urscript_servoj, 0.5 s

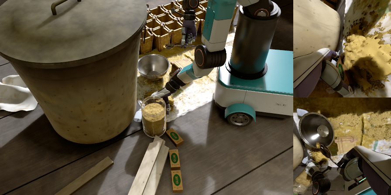R joints 21 54 -55 108 64 -36 123, 318 -106 227, 3 95 -30, -10 -29 -95, 0, tips 17 41 121, 24 54 121, 7 54 122, -8 29 64, -17 31 56. L joints 28 12 -58 51 -50 -55 84, 403 188 20, -1 50 -87, -100 -1 0, 87, tips 15 5 122, 24 -99 120, 7 -95 123, -8 -29 66, -17 -31 58. Torso joints 5. Camera 184 1193 1204, 18 -67 -72, -98 -21 -4
servoj([0.3667, 0.9471, -0.9523, 1.8820, 1.1109, -0.6227, 2.1414]) # right
rq_move(255) # right
set_thumb([0.017, 0.041, 0.121]) # right
set_index([0.024, 0.054, 0.121]) # right
set_middle([0.007, 0.054, 0.122]) # right
set_ring([-0.008, 0.029, 0.064]) # right
set_little([-0.017, 0.031, 0.056]) # right
servoj([0.4971, 0.2140, -1.0088, 0.8877, -0.8759, -0.9670, 1.4603]) # left
rq_move(16) # left
set_thumb([0.015, 0.005, 0.122]) # left
set_index([0.024, -0.099, 0.120]) # left
set_middle([0.007, -0.095, 0.123]) # left
set_ring([-0.008, -0.029, 0.066]) # left
set_little([-0.017, -0.031, 0.058]) # left
set_torso([0.005])

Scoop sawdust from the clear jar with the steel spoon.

set_thumb([0.018, 0.052, 0.116]) # right
set_index([0.022, 0.047, 0.118]) # right
set_middle([0.006, 0.051, 0.120]) # right
set_ring([-0.008, 0.029, 0.063]) # right
set_little([-0.017, 0.031, 0.057]) # right
servoj([0.4998, 0.2106, -1.0091, 0.8813, -0.8769, -0.9651, 1.4622]) # left
rq_move(56) # left
set_thumb([0.015, -0.008, 0.123]) # left
set_index([0.024, -0.091, 0.122]) # left
set_middle([0.007, -0.089, 0.123]) # left
set_ring([-0.008, -0.029, 0.064]) # left
set_little([-0.017, -0.031, 0.060]) # left
